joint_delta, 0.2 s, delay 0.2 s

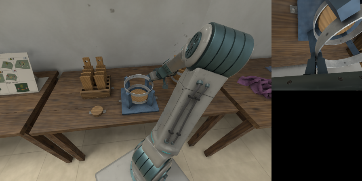R joints 84 20 41 120 35 24 -67, 460 -302 160, 58 3 -81, 14 98 14, 3. Torso joints 464. Base. Camera -7 108 678, 60 -36 -71, -52 -85 0

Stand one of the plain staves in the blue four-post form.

R500500500500500500500517
